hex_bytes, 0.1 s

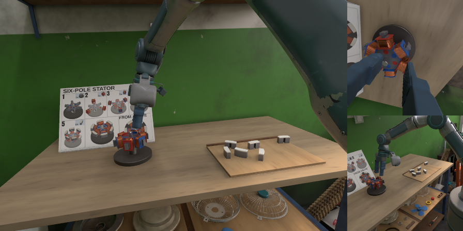R -141 197 617, -26 97 -1, 15 3 -99, 42. Base. Camera 344, -1 27 96, 100 5 0

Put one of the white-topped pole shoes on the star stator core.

8CC8047E186B8308AF7FB800800800
